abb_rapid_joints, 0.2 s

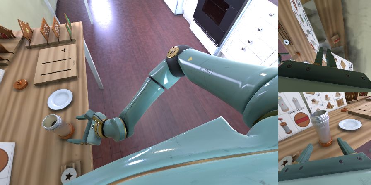R joints 70 5 -128 99 -20 -53 -53, 343 151 62, 43 82 -38, 89 -46 1, 82. L joints 79 101 -56 96 150 -142 16, 277 601 365, 0 2 -100, 59 81 1, 13. Torso joints 427. Base. Camera 103 -25 590, 49 -20 -85, -37 -93 0
T_ROB_R: MoveAbsJ [70.0,5.3,-128.3,99.3,-20.1,-52.8,-53.5], vmax, fine, tool0;
T_ROB_R: g_MoveTo 82.3;
T_ROB_L: MoveAbsJ [79.3,101.4,-55.7,96.3,149.7,-142.0,15.5], vmax, fine, tool0;
T_ROB_L: g_MoveTo 12.9;
Set_torso [426.8];
Set_base [0.0,0.0,0.0];

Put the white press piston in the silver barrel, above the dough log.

T_ROB_R: MoveAbsJ [70.0,5.3,-128.3,99.2,-20.2,-52.8,-53.4], vmax, fine, tool0;
T_ROB_L: MoveAbsJ [74.9,98.8,-51.0,105.1,153.1,-140.8,26.8], vmax, fine, tool0;
T_ROB_L: g_MoveTo 9.5;
